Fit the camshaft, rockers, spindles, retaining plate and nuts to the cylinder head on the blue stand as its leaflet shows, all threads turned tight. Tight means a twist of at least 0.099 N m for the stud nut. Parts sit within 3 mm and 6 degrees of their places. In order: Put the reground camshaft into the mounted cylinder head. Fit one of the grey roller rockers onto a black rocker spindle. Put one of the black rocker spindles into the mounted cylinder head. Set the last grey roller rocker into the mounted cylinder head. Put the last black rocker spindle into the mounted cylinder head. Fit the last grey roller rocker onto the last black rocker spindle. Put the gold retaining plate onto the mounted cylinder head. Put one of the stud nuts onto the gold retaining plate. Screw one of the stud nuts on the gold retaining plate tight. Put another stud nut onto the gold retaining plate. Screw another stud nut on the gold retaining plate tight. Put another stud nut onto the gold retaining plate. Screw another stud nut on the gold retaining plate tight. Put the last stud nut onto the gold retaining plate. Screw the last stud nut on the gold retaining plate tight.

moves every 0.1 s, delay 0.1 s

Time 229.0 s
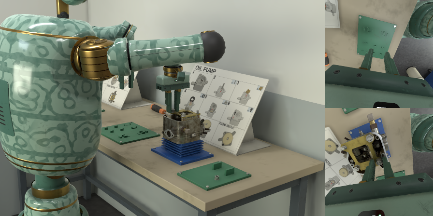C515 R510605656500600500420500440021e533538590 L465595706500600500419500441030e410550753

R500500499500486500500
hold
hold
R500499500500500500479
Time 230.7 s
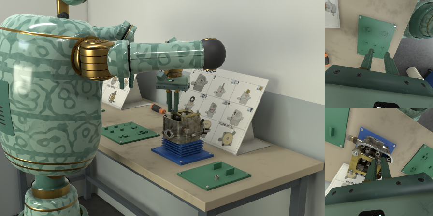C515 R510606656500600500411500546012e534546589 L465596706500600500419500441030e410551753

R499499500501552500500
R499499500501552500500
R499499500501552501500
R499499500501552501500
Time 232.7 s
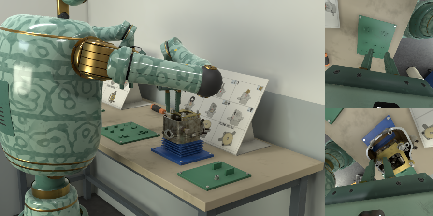C515 R510606656500600500598500519022e532563589 L465595706500600500419500441030e410551753

R500493499
R501482499500499500500
R504480493500493500500
R508486483500483500500
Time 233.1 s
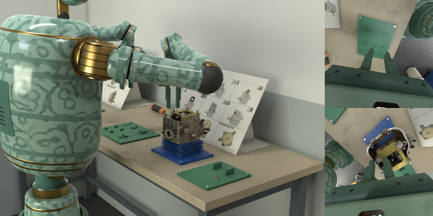C515 R511600655500600500597500523022e533559588 L465595707500600500419500441030e410551753

R515493471500471500500
R522499461500461500500
R525501456500456500500
R525501453499453499500
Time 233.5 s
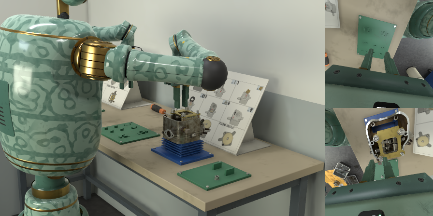C515 R519599639500600500571500571022e533554569 L465595706500600500419500441030e410551753

R525503453500451499500
R525506455500453500500
R524514456499456500500
R522523460499460499500
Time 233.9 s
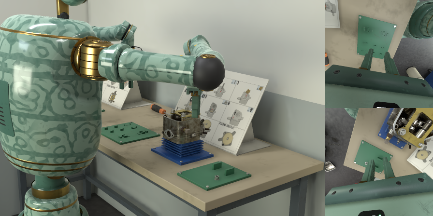C515 R530602619499600501508499600022e527550547 L465595706501600500419500441030e410551753

R520533463499463499500
R518542466500466499500
R517545469500469499500
R516543470500472499500
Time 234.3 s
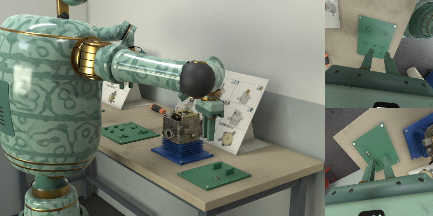C515 R539622603499600500452499587022e520552536 L465595706501600500419500441030e410551753

R513536476500477499500
R509526483500484500500
R504514491500491500500
R501505496500496499500
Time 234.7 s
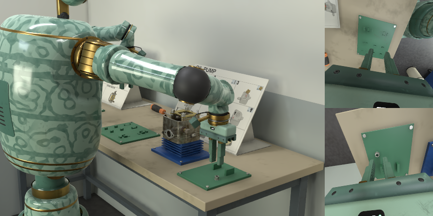C515 R543632596499600500435499576022e518554533 L465595706500600500419500441030e410551753

hold
hold
R500501501
R500508501
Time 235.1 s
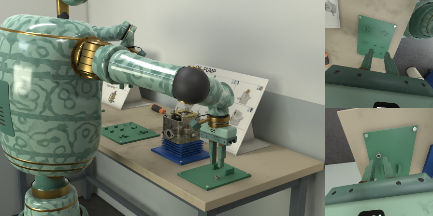C515 R543633596500600501434500575022e517554533 L465595706500600500419500441030e410551753

R500516500500499500500
R500519499
R499518500
R499515500
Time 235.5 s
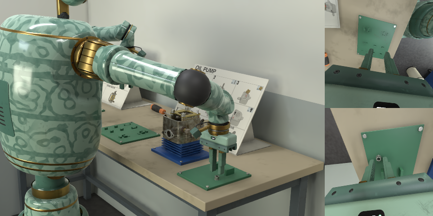C515 R543640596500600500433499574022e518557534 L465595706500600500419500441030e410551753

R500511500
R499507500
hold
hold
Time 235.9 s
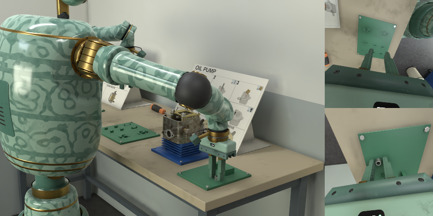C515 R543643596500600500433500574022e519558535 L465595706500600500419500441030e410551753

R500499500500500500478
hold
hold
hold
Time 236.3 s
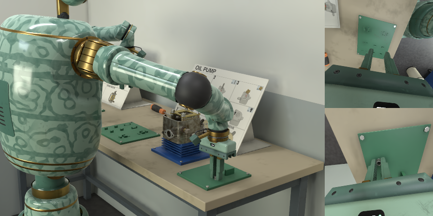C515 R543643596500600500433500574012e519558535 L465595706500600500419500441030e410551753

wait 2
R500489500500499500500
R500477501499496500500
R499470505499483500500
R497467510500469500500
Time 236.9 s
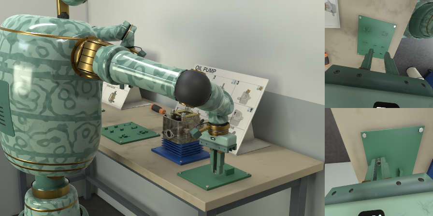C515 R543635597500600500425500566012e518556534 L465595706500600500419500441030e410551753

R497464514500460500500
R497463516500456500500
R496463516499454500500e507487508
R496463516499454500500
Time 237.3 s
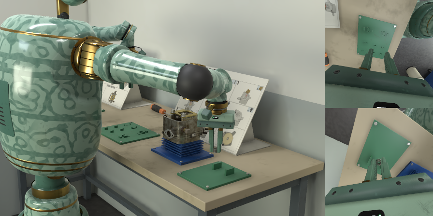C515 R541619604500600500400500506012e520551536 L465595706500600500419500441030e410551753

R497463516500454500500
R496464516500454501500
R496468519499454500500
R495474523499454500500
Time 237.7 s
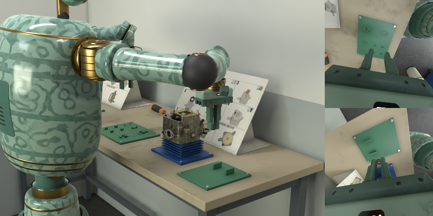C515 R540603611500600500420500440012e524546541 L465595706500600500419500441030e410551753

R494481528500453500500
R494488531500454500500
R493494535500454500500
R492498537500454500500
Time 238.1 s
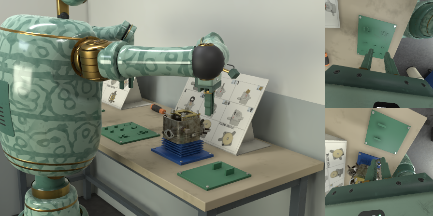C515 R537597625500600500479500402012e530542554 L465595706500600500419500441030e410551753

R492499538500454500500
R492499537501454500500
R491499538501454499500
R492499536501457499500
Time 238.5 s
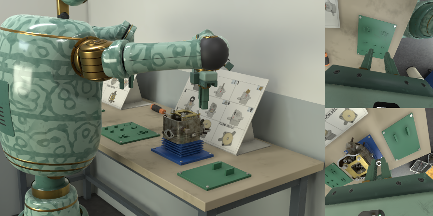C515 R534597644500600500555500417012e533539570 L465595706500600500419500441030e410551753

R493499531500463500500
R494501523500471500500
R497506514501482500500
R498510506501492500500
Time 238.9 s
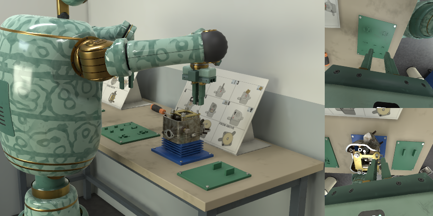C515 R532598653499600500581501442012e534537581 L465595707500600500419500441030e410551753

R499507502500497500500
R500502500
hold
hold
hold
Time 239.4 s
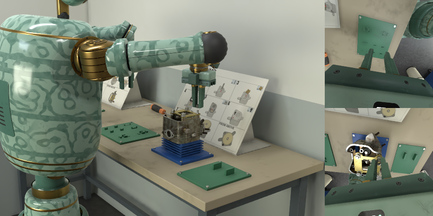C515 R532601653499600500583501444012e534538582 L465595706500600500419500441030e410551753

hold
R499499499
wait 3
R500501499
R499503499
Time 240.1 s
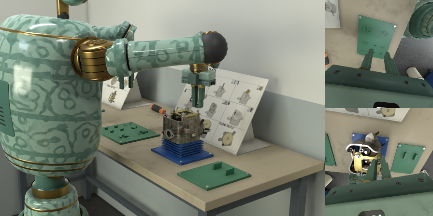C515 R532600653499600500583501444012e534538582 L465595706500600500419500441030e410551753

R499505500
R499505500500500499500
R499505500
R499505499
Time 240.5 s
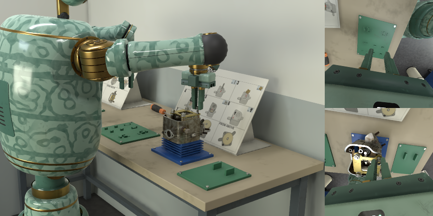C515 R532603653500600500583500444012e534539582 L465595706500600500419500441030e410551753

R499506499
R499506499
R499506499
R499506499
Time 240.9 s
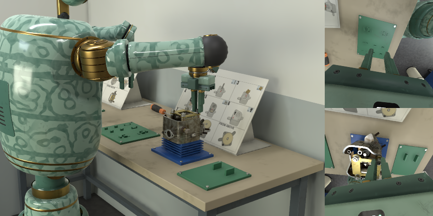C515 R532605653501600500583500444012e534540582 L465595706500600500419500441030e410551753

R499499499
hold
hold
hold
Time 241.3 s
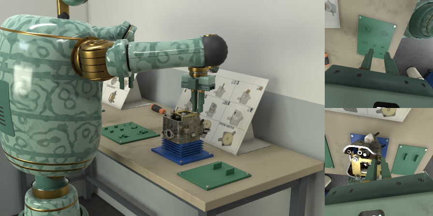C515 R532605653500600500583500444012e534540582 L465596707500600500419500441030e410551753

R499499499500500500500
hold
R499499499500504500500
R499499499500514500500
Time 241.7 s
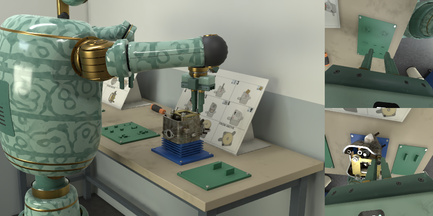C515 R532605653500600500581500442012e534540582 L465595707500600500419500441030e410551753

R499499499500527501500
R499499499501540501500
R499499499501549500500
R499499499500552500500
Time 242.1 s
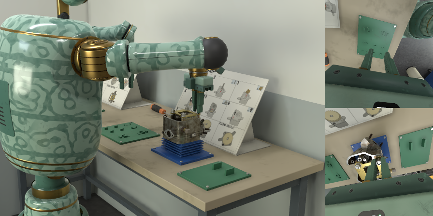C515 R532605653501600500538500408012e534543582 L465595707500600500419500441030e410551753

R499499499501553501500
R499499499501552501500
R499499499501552501500
R499500499501552501500
